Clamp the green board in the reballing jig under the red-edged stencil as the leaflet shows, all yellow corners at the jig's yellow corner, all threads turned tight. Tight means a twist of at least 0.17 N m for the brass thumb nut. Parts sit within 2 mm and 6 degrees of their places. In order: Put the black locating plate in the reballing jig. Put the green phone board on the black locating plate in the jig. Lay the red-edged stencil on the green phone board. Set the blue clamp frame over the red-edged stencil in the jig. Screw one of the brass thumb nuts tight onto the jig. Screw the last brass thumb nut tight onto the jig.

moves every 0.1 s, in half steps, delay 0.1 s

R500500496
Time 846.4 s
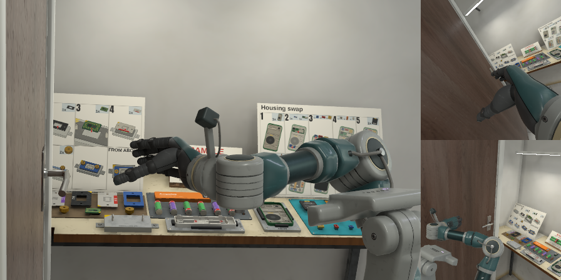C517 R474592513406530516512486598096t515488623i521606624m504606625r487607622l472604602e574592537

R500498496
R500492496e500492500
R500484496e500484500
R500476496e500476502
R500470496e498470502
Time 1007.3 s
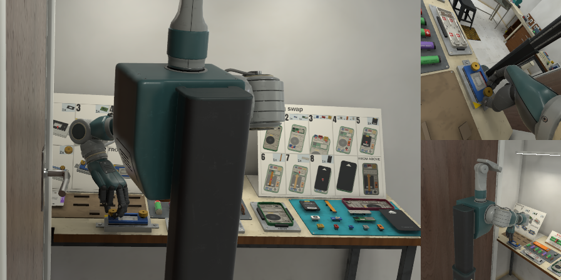C517 R450680663502600497584496446028t516525624i524569625m506567625r490542561l478540555e496606647

R500500498502470500500r500500502
R500500498502494500500t499500500m500501501
Rr500500502l500500501
Rt499501500i500498500m500499500r500498504l501499503
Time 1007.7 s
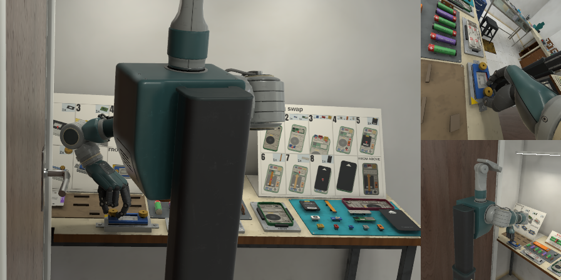C517 R450680663503600498590497457029t515525624i524569625m507568625r490542563l478540557e495605647

Rt500504500i500495500m500495500
Ri500495500m500495500
Rt500504500i500495500m500495500
Rt501507499i500497499m500498499r500500499l500500499
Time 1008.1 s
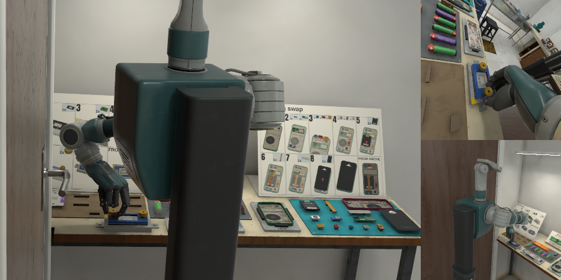C517 R449680663503600498590497457021t515527624i524564626m507563625r490540566l479539560e495605647

R502500498500502500500t502520494i499491497m499493496r500500497l500500497
R502500498500504500500t504532486i498485494m499487493
R502500498500538500500t504533485i497484494m499487494r500500497l501500497e498502498
R504498498500580500500t505533485i497484494r500500497l501501498
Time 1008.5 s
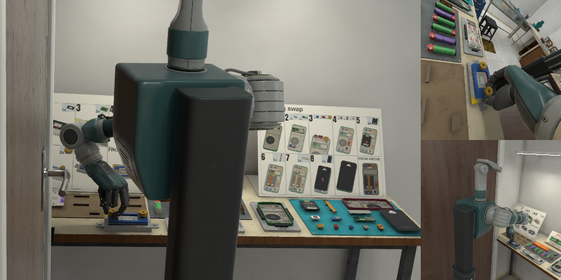C517 R449680663503600498585497447015t514531623i524563625m506559623r490540563l479539557e495605647

R504498498502606500500t505531486m500491496r500500497l501501498
R506498498500612500500t506529487i498485494r500500497l500500498
R506500496500612500500t506526490i498486495m500493497r500500497l500500498e579518522
R506500496500612500500t506523491i498488496m500494497l500500498
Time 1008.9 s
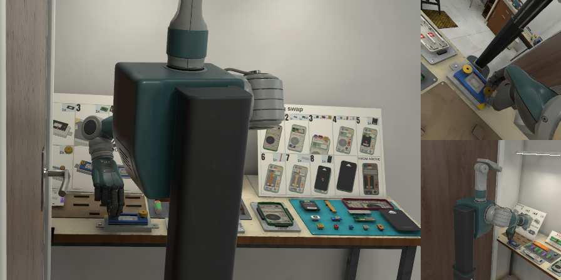C517 R449680664500600497522497403015t512531623i524562624m506559623r490540560l479540554e507609651

R506500496500612500500t507522492i497490497m500495498r500501498l500501498
R508500494498612500500t507520493i498491497m500496498r500501498l500501498e622522507
R506500494498612500500e624516499
R506500492500612500500t508519494i498491497r500501499l500501499
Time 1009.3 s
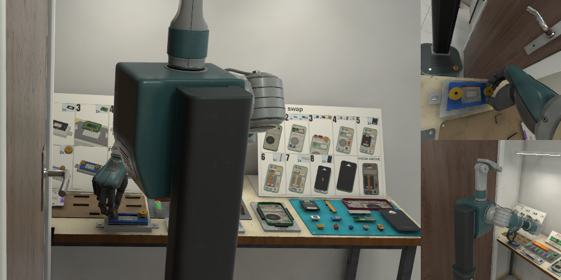C517 R449680664498600498444497417016t511531623i524562625m506561623r490541557l478541552e532613653

R506500490500604500500t509520493m500493498
R506500490500594500500t509523492i498489496m500492497r499501499e582496488
R506502490500586500500t510524491i498487495m500490496r499501499e564486493
R504502488500580500500t510525491i498486495r499502499e550502487
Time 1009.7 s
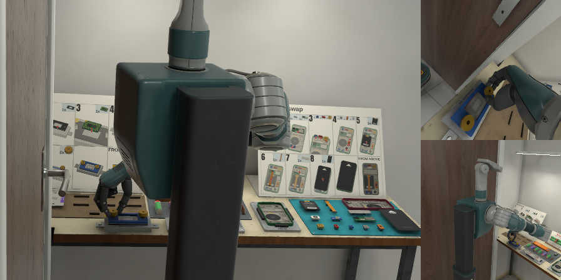C517 R450680665497600500403497474016t512532623i524564625m506562624r490542556l478542551e550612651

R502500486498576500500t509524491e539536471
R502500486498574500500t509523491i497484495e527562457
R502502486500578500500e515564456
R500502486502580500500t508521492e499562460
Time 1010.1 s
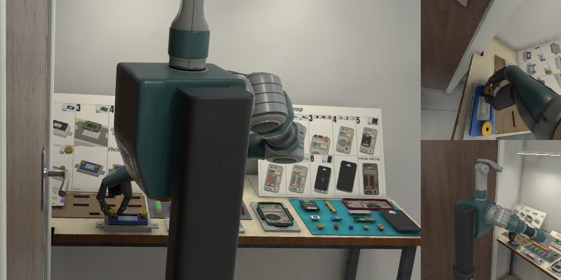C517 R450680665497600501405497530016t514533623i523565626m506562624r489543556l478542551e556622643

R498500488502588500500
R498500488500600500500t507520492i498484494m500491496
R496500490500610500500t506519493
R496500492500612498500e409562462
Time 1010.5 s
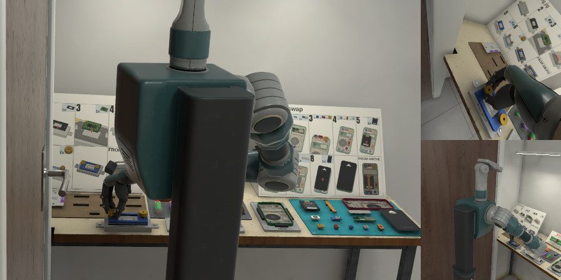C517 R451680664498600503448497586016t516533623i523565625m506561623r489543556l478542551e548637634

R494498494502612498500t504521492i498483494e395550466
R494498496502612498500t504523491i498482494m500491497
R496498496502588498500
R496498496502544498500
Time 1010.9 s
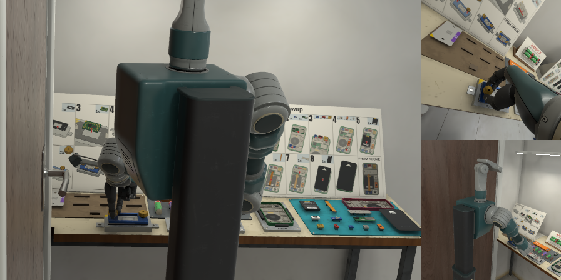C517 R451680664501600503521497598015t516532623i524564625m506560624r489543556l478542551e527645627

hold
Rt504522491i497484494m499493496
Rt504521492i497485494m499494497
Rt502511497i498492498m500497499
Rt501500500i501500500m501500500
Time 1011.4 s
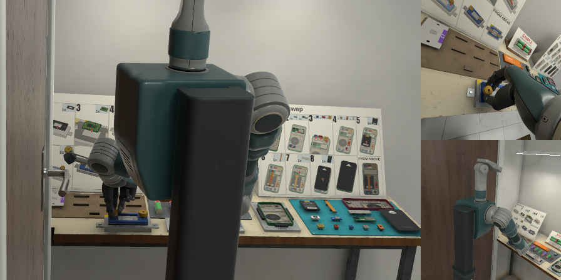C517 R451680664501600503526496596016t516532624i524564625m506560623r489543556l478542551e525646626

R498498498500474502500t500499500i500501500m501501500
R498500498498430502500t500499500i500501500m500501500e573478528
R500500496498400500500t501499500i500502500m500502500
R500500496500390500500t501498500i500503500m500502500e605450540
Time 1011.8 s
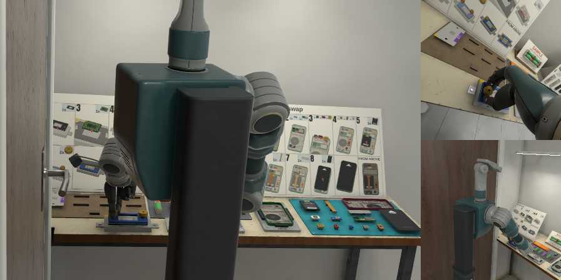C517 R451680664500600503483497599020t516530624i525567625m506563624r489543556l478542551e538642631

R498500494500390502500t500497500i500503500m501503500
R500498494498390502500
R500498494498396502500i500499500
R502498498498408502500e535426543
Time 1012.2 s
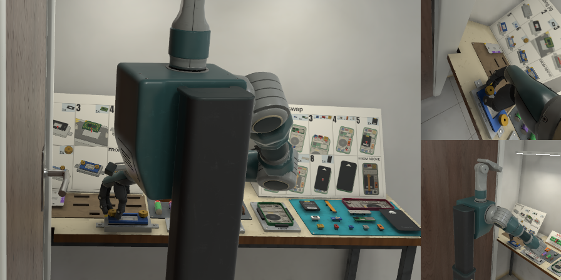C517 R450680663498600502417497556027t516527624i525569625m507568625r489543556l478542551e554629639

R500500498498416502500i500499500
R502500500498422502500m500497499
R502500500498424500500m500496499
R502498502498426500500
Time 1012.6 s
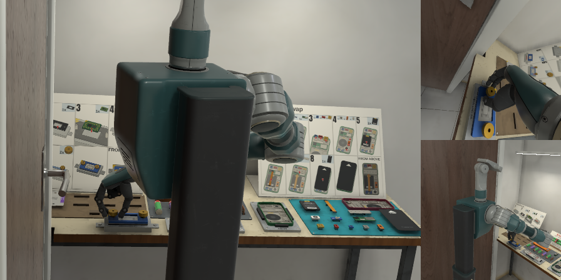C517 R450680663497600501400497499026t516527624i525568625m507567624r489543556l478542551e554616647

R500498500498422500500m499496499
R498498498498416500500m499496498
R498498496498408500500
R498498498500398502500e404494516
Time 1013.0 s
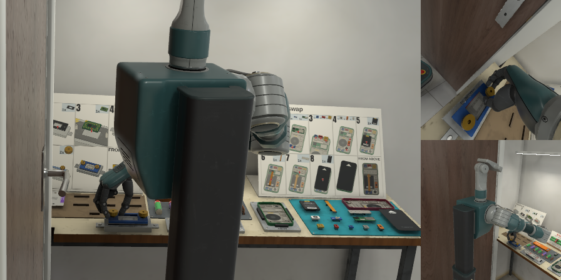C517 R450680663498600498419497441025t516527624i525568625m506565623r489543556l478542551e542616650

R498498498500392502500
R498498498500390500500
R498498498500388498500e368472499
R498498498500388498500m500501501
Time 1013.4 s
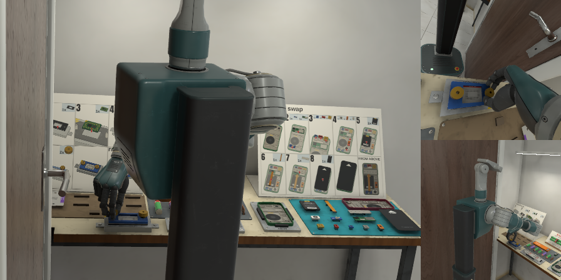C517 R450680663499600496487496401025t516526624i525568625m506563623r489543556l478542551e518612652

R496498498502388500500
R498498498502388500500t500501499m500502501e401476478
R500498498502388498500
R500498498502388498500t500502499
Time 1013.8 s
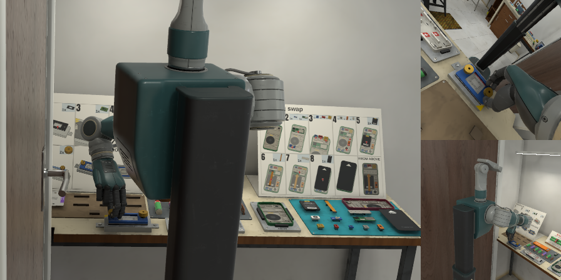C517 R450680663501600496564497423026t516526623i525568625m506565624r489543556l478542551e498607648

R500500496502406498500
R500500498502448498500e484486496
hold
R500500498502498500500t499502500
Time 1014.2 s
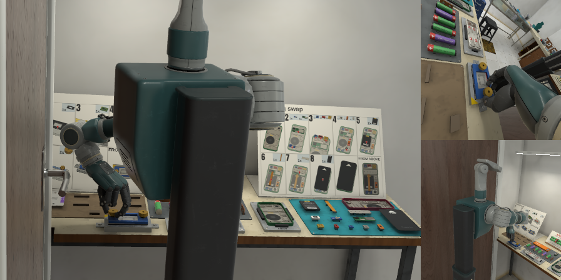C517 R450680663503600498590496457026t516526623i525568625m506565624r489543556l478542551e495604647

hold
hold
Rt499497501i499495500m500499502r501497510l501497508
Rm500498502
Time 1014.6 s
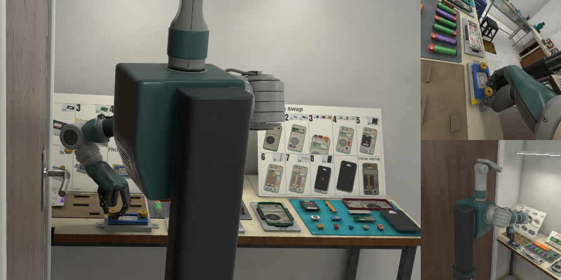C517 R450680663503600498590497457025t516526624i524567625m506565624r490542558l478541553e495604648

R500500498500502500500i499495500m500497501
Rt500505499m500498499
Rt501520495i499492497m500492496r500501499l500501499
R500498496500508500500t500505500i500498500m500498500r500500501l500500501
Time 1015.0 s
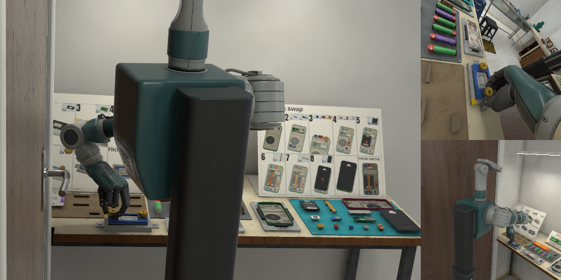C517 R450680663503600498590497457019t516528624i523562625m506561624r491540565l479539559e495604647

R500498496500546500500t500507499i499495499m500497500r499500500l500500501
R502498498502586500500t502524492i498487496m499490496r499500498l500500499
R502500498502606500500t505538482i497479491m499483491r500500497l501500497
R502500498500610500500t505534485i497482493m499485492r500500497e560516517
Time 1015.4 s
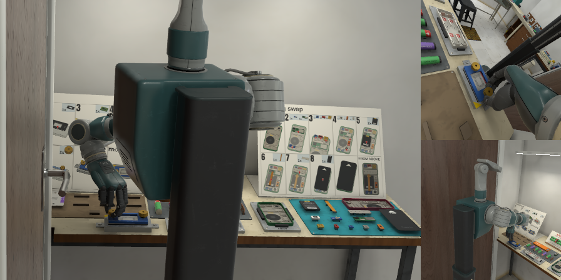C517 R449680663502600498555497417016t514529624i524560625m506560624r490540564l479539558e499608648

R504500496500612500500t505532487r500500497l501501497
R504500496500612500500t505528489i496485494m500487494r500500497
R504500496500610500500t505525491i498487495m500489495r500500497l500500498e616522511
R504500496500610500500t505521494i499489497m500491497r500501497l500500498
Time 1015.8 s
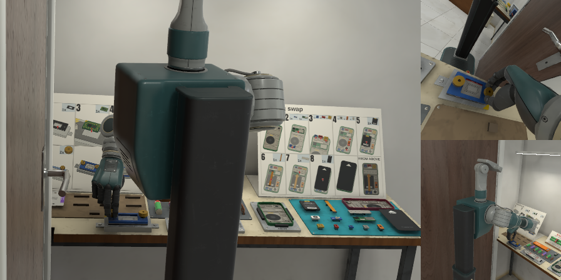C517 R449680664500600497477497403016t513529624i524560625m506560624r490540560l479540555e520612652

R504502494500610500500t506517495i499491497m500492497l500500498e624514497
R506502494502610502500t506514496i498492498m500493498r500501497l500501498
R506502494502600502500t506511497i498494498m500495498l500501498
R506502494500590500500t506509498r500501498
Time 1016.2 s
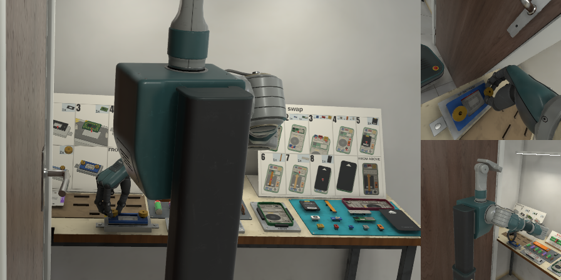C517 R450680664497600499414497449017t513529624i524561626m506561625r490541557l478541552e544614651

R506504492500584500500l500501499
R504504490500578500500t505511497i498491497m500492497r500502499e548504485
R504502490500574500500t505514496i498490496m500490496e535538469
R504502490500574498500i498489497e525560457
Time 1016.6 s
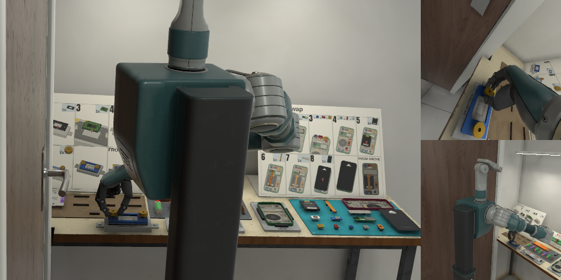C517 R450680664496600500400496505017t515530624i524562626m506562625r490543556l478542551e554616647

R504504490502578498500t505515496e511562458
R502504490502580498500t504515495i498487496m499488495
R502502490502590498500t504514496m499490496
R500502490502602498500t503513497m500490496
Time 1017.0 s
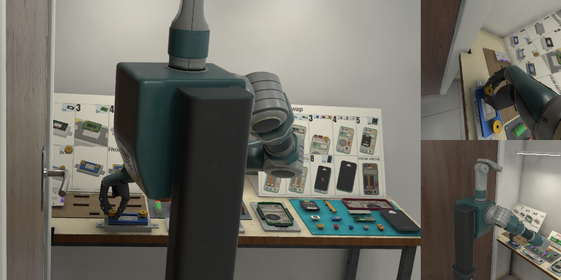C517 R450680664497600501421497562016t516531624i524563626m505562625r490543556l478542551e554629639

R500502492502608498500t502512497i498488496
R500502492502610498500t502511497i498489496e409562460
R498502492502612496500t501510497i498490497m500492497e393550464
R498500494502610496500t501509497m500493497e385540463
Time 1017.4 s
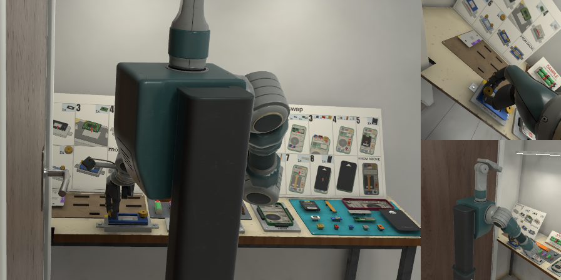C517 R450680664499600503491497600017t517530624i525562626m506561625r490543556l478542551e536643630

R498500492502578496500i498491497
R500500492502534498500i498491497
Rt501511497i498490497m499493497
R500500494500500498500t501513497i498489497m499492497
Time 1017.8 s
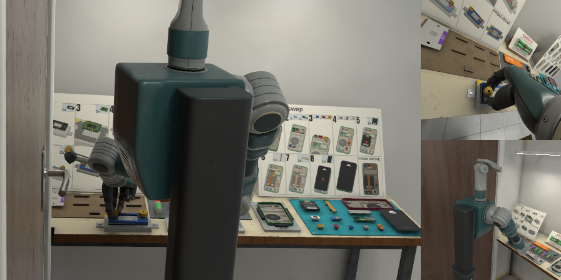C517 R450680664500600504527497596017t518529624i524562626m507560625r490543556l478542551e526646626

Rt500515496i497488496
Rt500513496i497489496m500493497
Rt500506499i499495499m500497499
R498500494500496498500t500499500i501500500m500501500
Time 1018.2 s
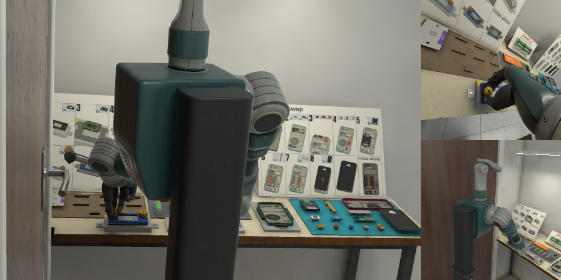C517 R450680664500600503527497596017t518529624i524562626m506560625r490543556l478542551e526646626

R498500494500464498500t500499500i501501500
R498500494500422500500t500498500i500502500m500502500e581476530
R500500494500396500500t500497500i500502500m500502500
R500500494498388500500t500496500i499503500m500504500
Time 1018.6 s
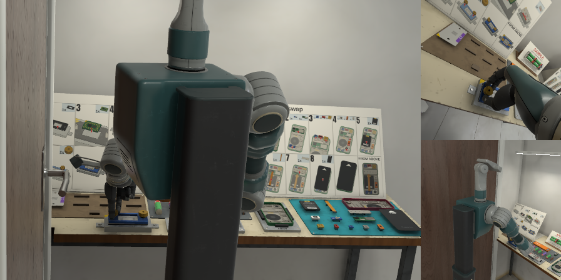C517 R451681664500600504480496598023t518527624i525566627m506563625r490543556l478542551e539641631

R498500494498388500500t499497500i499505499m500506500r500498504l501498502e593438540
R498498496498390502500t498499500i499504498m500506499l501497503
R500498496498398502500i499502498r500498507l500499504
R500498498498408502500t498500500i500499500r500500504l500499503
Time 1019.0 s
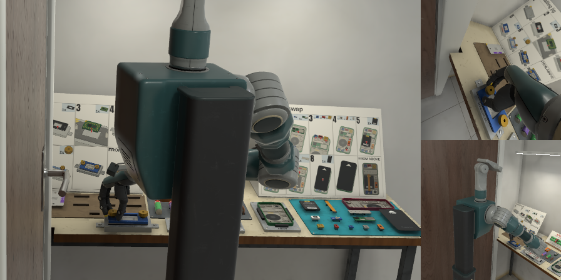C517 R450681663498600502415498553031t516525624i524570625m506570625r490541560l479539554e555628640

R500498500498416502500m500499500r499500504
R500498502500422502500m500498501l500500502
R498498502500424502500r500500502l500500502e481452534
R498498500498424502500r500500502
